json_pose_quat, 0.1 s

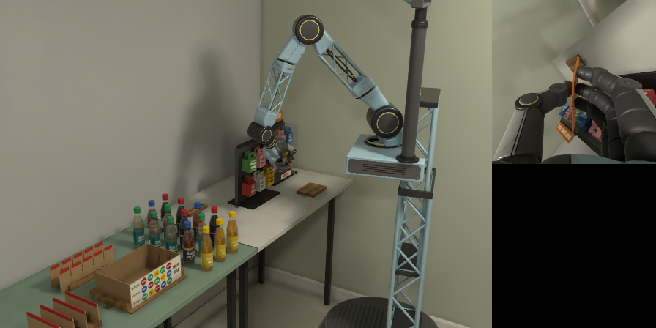R 480 1 1069, -25 -70 -66, 72 33 -62, 0, tips 0 -10 174, 30 11 173, 0 11 172, -30 11 173. Base. Camera -190 2467 1901, 32 -90 -31, -94 -33 0
{"arm": {"position": [0.480, 0.001, 1.069], "rotation": [0.054, 0.413, 0.814, -0.406], "gripper": 0.000, "thumb": [0.000, -0.010, 0.174], "index": [0.030, 0.011, 0.173], "middle": [0.000, 0.011, 0.172], "ring": [-0.030, 0.011, 0.173]}, "base": [0.000, 0.000, 0.000]}

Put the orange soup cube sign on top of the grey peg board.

{"arm": {"position": [0.505, -0.008, 1.096], "rotation": [0.058, 0.473, 0.805, -0.353], "thumb": [0.000, 0.000, 0.170], "index": [0.030, 0.003, 0.169], "middle": [0.000, 0.004, 0.169], "ring": [-0.030, 0.004, 0.169]}}
